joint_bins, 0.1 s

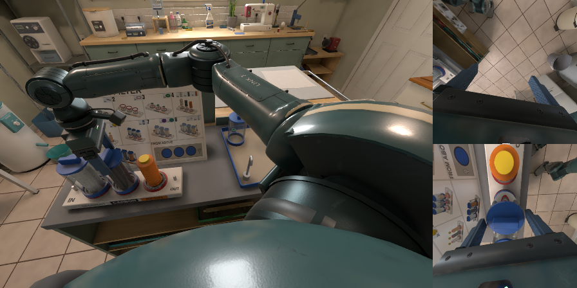R joints 94 17 -94 80 95 -87 -2, 508 -44 1050, 0 1 -100, -90 43 0, 84. L joints 139 85 -109 111 -74 115 -150, 330 419 1206, 0 0 -100, 0 100 0, 110. Torso joints 474. Base. Head -45 46. Camera 86 -57 1404, 49 -49 -72, -71 -71 0

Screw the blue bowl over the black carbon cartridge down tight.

126 128 130 128 126 126 86 195 128 128 128 128 128 128 128 255 128 128 128 128 128 128
